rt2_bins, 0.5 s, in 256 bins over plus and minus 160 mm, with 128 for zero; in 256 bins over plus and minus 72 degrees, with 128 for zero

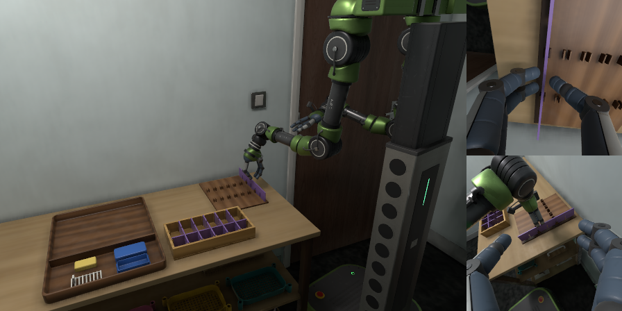R 434 84 1081, 38 79 -48, 84 -51 -19, 90, tips 0 -54 145, 12 53 147, -12 53 147. L 484 315 868, -2 -5 -100, 21 98 -5, 13, tips 0 16 146, 12 -14 146, -12 -14 146. Base. Camera -676 1205 1592, 77 -51 -39, -56 -83 -2

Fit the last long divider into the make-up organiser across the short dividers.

0 128 128 128 128 128 128 72 128 128 128 128 128 128 128 128 128 129 128 127 128 128 128 228 128 128 128 128 128 128 128 128 128 128 128 128
